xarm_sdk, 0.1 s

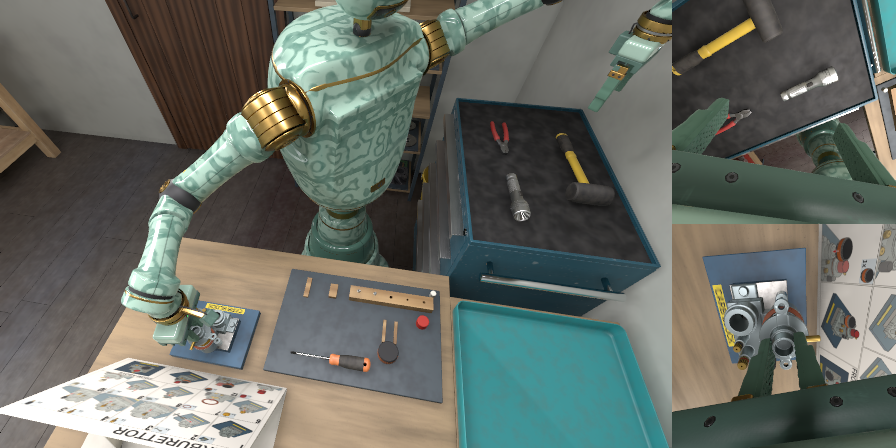R 161 -594 146, 0 0 -100, 74 -67 0, 22. L 458 361 476, 0 0 -100, 0 -100 0, 110. Base. Camera 554 -514 867, -45 39 -80, 66 75 0
right.set_servo_cartesian([161.0, -594.4, 145.6, -179.9, -0.2, 47.8])
right.set_gripper_position(167)
left.set_servo_cartesian([457.7, 361.0, 476.1, 179.9, -0.1, 0.1])
left.set_gripper_position(850)
base.move(0.0, 0.0, 0.0)

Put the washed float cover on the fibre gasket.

right.set_servo_cartesian([161.3, -594.5, 143.3, -179.9, -0.2, 47.8])
right.set_gripper_position(0)
left.set_servo_cartesian([457.9, 361.0, 476.1, 179.9, -0.1, 0.1])
base.move(0.2, 0.1, 0.0)
